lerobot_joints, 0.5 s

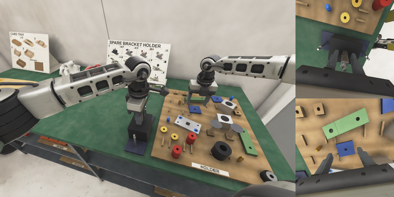R joints 101 69 -115 91 -86 76 49, 441 -413 862, 0 0 -100, -48 -88 0, 72. L joints 84 -5 -86 75 -97 93 -45, 413 -105 903, 0 0 -100, -82 57 0, 36. Torso joints 373. Base. Head -20 40. Camera 120 -29 1256, 72 -26 -65, -34 -94 0
{"right_j1.pos": 100.7, "right_j2.pos": 68.9, "right_j3.pos": -114.5, "right_j4.pos": 91.0, "right_j5.pos": -86.1, "right_j6.pos": 75.6, "right_j7.pos": 49.1, "right_grip.pos": 65, "left_j1.pos": 84.0, "left_j2.pos": -5.2, "left_j3.pos": -85.7, "left_j4.pos": 75.2, "left_j5.pos": -97.0, "left_j6.pos": 93.0, "left_j7.pos": -44.9, "left_grip.pos": 33, "t1.pos": 373.4, "forward.pos": 0.0, "left.pos": 0.0, "turn_left.pos": 0.0, "pan.pos": -20.0, "tilt.pos": 40.2}

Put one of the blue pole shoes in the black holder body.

{"right_j1.pos": 96.1, "right_j2.pos": 67.8, "right_j3.pos": -115.4, "right_j4.pos": 89.1, "right_j5.pos": -87.3, "right_j6.pos": 70.3, "right_j7.pos": 47.8, "right_grip.pos": 65, "left_j1.pos": 92.8, "left_j2.pos": 4.1, "left_j3.pos": -81.3, "left_j4.pos": 86.9, "left_j5.pos": -87.9, "left_j6.pos": 99.1, "left_j7.pos": -36.8, "left_grip.pos": 33, "t1.pos": 373.4, "forward.pos": 0.0, "left.pos": 0.0, "turn_left.pos": 0.0, "pan.pos": -20.0, "tilt.pos": 40.2}
